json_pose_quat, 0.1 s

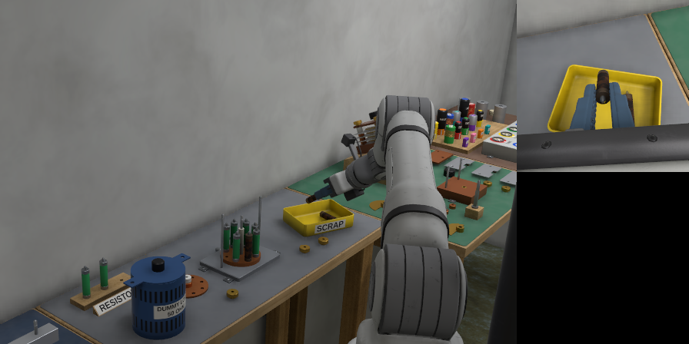R 467 -726 888, 74 -27 -62, -34 -94 1, 14. Camera -109 852 1603, 40 -84 -37, -90 -44 4
{"arm": {"position": [0.467, -0.726, 0.888], "rotation": [0.078, 0.886, -0.154, 0.430], "gripper": 0.014}}

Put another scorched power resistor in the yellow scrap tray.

{"arm": {"position": [0.467, -0.726, 0.883], "gripper": 0.008}}
